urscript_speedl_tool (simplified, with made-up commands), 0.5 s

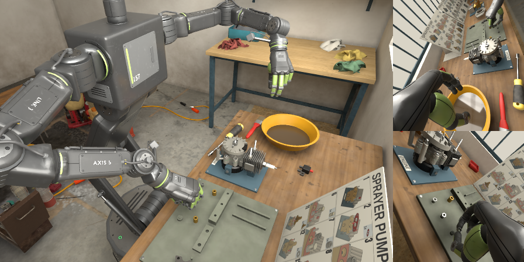R -35 628 475, 7 100 0, 100 -7 1, 0, tips 18 35 106, 19 55 108, 6 45 62, -10 41 56, -22 42 51. L 279 445 851, 0 100 -1, -1 1 100, 46, tips 15 -16 124, 24 -77 125, 7 -78 125, -10 -40 66, -21 -39 59. Base. Camera 1476, -1 60 80, 100 2 0

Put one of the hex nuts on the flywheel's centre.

right: speedl(in_tool([0.065, 0.063, -0.040, 0.00, 0.00, 0.04]), a=5)
right: rq_move(255)
right: set_thumb([0.000, 0.000, 0.000])
right: set_index([0.000, 0.000, 0.000])
right: set_middle([0.000, 0.000, 0.000])
right: set_ring([0.001, 0.003, -0.002])
right: set_little([0.000, 0.000, 0.000])
left: speedl(in_tool([0.000, -0.001, 0.000, 0.00, 0.00, 0.00]), a=5)
left: rq_move(132)
left: set_thumb([0.000, 0.000, 0.000])
left: set_index([0.000, 0.000, 0.000])
left: set_middle([0.000, 0.000, 0.000])
left: set_ring([0.000, 0.000, 0.000])
left: set_little([0.000, 0.000, 0.000])
set_base([0.000, 0.000, 0.000])
